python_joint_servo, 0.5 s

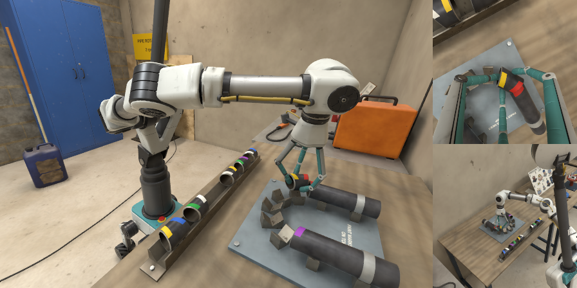R joints 131 16 -119 49 -47 89 171, 735 -29 75, -9 19 -98, 80 60 4, 38, tips 0 -17 196, 28 9 199, -28 8 198. Torso joints 148. Camera 830 -554 392, -54 74 -39, 80 60 2
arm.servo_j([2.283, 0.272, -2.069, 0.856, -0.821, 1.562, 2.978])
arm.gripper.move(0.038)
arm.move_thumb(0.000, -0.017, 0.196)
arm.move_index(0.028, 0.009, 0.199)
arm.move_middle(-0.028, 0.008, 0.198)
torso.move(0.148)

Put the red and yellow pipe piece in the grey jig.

arm.servo_j([2.270, 0.283, -2.104, 0.882, -0.807, 1.517, 2.966])
arm.gripper.move(0.051)
arm.move_thumb(0.000, -0.037, 0.199)
arm.move_index(0.032, 0.016, 0.199)
arm.move_middle(-0.032, 0.016, 0.199)
